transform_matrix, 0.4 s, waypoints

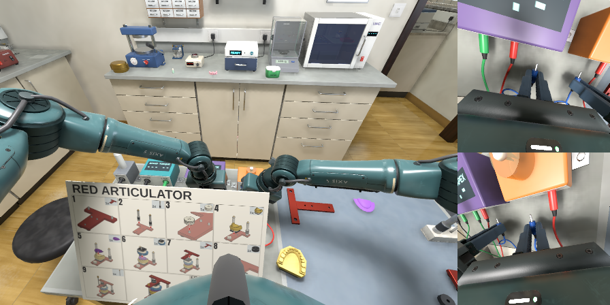R 474 -53 44, 20 41 -89, -6 -90 -43, 11. L 485 49 45, 11 -13 -98, -9 -99 12, 10. Base. Head 0 42. Camera 113 0 578, 74 0 -67, 0 -100 0
right matrix: 0.979 -0.056 0.196 0.474 -0.134 -0.900 0.414 -0.053 0.154 -0.432 -0.889 0.044; gripper: 0.011
left matrix: 0.989 -0.089 0.115 0.485 -0.073 -0.988 -0.133 0.049 0.125 0.123 -0.984 0.045; gripper: 0.010
base: 0.000 0.000 0.000
head: 0.000 0.734

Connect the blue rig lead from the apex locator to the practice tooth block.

right matrix: 0.979 -0.050 0.198 0.502 -0.130 -0.901 0.414 -0.055 0.158 -0.431 -0.888 0.044; gripper: 0.000
left matrix: 0.988 -0.102 0.120 0.511 -0.087 -0.988 -0.125 0.047 0.131 0.113 -0.985 0.045; gripper: 0.000
head: 0.008 0.733
